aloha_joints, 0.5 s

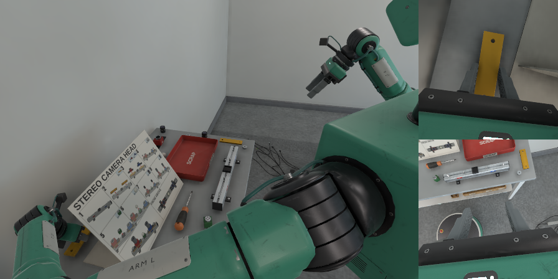R joints 58 56 -23 132 -91 99 19, 475 -242 426, 41 39 -83, 70 -71 1, 60. L joints 39 68 -52 65 -79 56 -56, 603 627 38, 34 -27 -90, -63 -78 0, 35. Torso joints 748. Base. Camera -52 494 744, 73 -42 -54, -50 -86 -1
[0.677, 1.193, -0.909, 1.137, -1.375, 0.985, -0.978, 0.32, 1.017, 0.979, -0.394, 2.298, -1.580, 1.733, 0.336, 0.54, 0.748, 0.000, 0.000, 0.000]

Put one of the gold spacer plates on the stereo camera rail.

[0.647, 1.378, -0.863, 1.250, -1.264, 1.049, -1.002, 0.23, 1.017, 0.979, -0.394, 2.297, -1.580, 1.733, 0.335, 0.54, 0.748, 0.000, 0.000, 0.000]
